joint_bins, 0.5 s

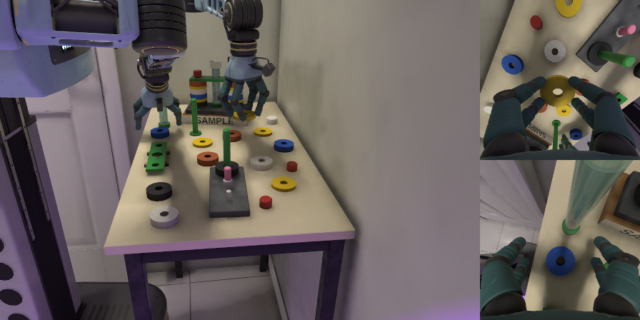R joints 87 -16 -113 93 -96 38 -87, 220 247 46, -16 48 -86, 95 31 0, 99, tips 18 -58 131, 19 58 131, -19 58 131, -19 -58 131. L joints 92 27 -96 95 -90 85 -70, 471 64 132, 1 0 -100, -75 -66 -1, 32, tips 19 20 131, 19 -28 131, -19 -32 131, -19 26 131. Torso joints 688. Base. Camera 467 -795 424, -1 90 -44, 100 1 0

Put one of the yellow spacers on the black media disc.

128 128 128 127 128 128 127 227 128 128 128 128 128 128 128 128 128 128 128 128 129 83 133 113 132 131 137 39 127 129 128 128 126 128 128 126 128 128 130 128 128 128 128 128
